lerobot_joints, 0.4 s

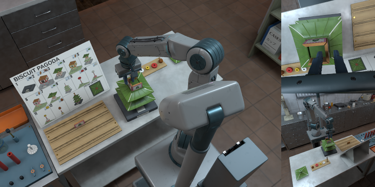R joints 51 14 70 115 -15 61 31, 448 71 209, 0 0 -100, 10 100 0, 24. Torso joints 483. Base. Camera -240 425 1195, 49 -30 -82, -53 -85 -1
{"j1.pos": 51.3, "j2.pos": 13.6, "j3.pos": 69.7, "j4.pos": 115.3, "j5.pos": -14.8, "j6.pos": 60.7, "j7.pos": 30.9, "grip.pos": 22, "t1.pos": 483.1, "forward.pos": 0.0, "left.pos": 0.0, "turn_left.pos": 0.0}

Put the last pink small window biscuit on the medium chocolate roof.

{"j1.pos": 29.5, "j2.pos": 18.7, "j3.pos": 60.2, "j4.pos": 111.5, "j5.pos": -18.8, "j6.pos": 60.3, "j7.pos": 67.1, "grip.pos": 22, "t1.pos": 483.0, "forward.pos": 0.0, "left.pos": -0.1, "turn_left.pos": 0.0}
